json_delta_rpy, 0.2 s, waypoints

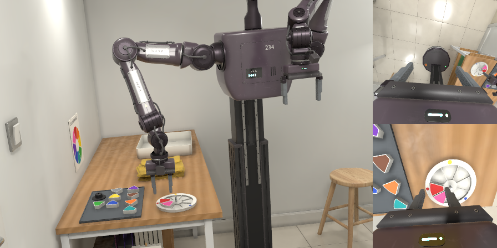R 169 -439 61, 0 0 -100, 13 99 0, 51. L 372 55 402, 0 0 -100, 0 -100 0, 110. Base. Camera 1740 -552 678, -96 14 -22, 16 98 -8

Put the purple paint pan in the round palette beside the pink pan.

{"right": {"position": {"x": -28.2, "y": -18.4, "z": 7.9}, "rotation": {"roll": 0.1, "pitch": 0.1, "yaw": -5.8}}, "left": {"position": {"x": -0.1, "y": 0.0, "z": 0.1}, "rotation": {"roll": -0.1, "pitch": -0.1, "yaw": 0.0}}}
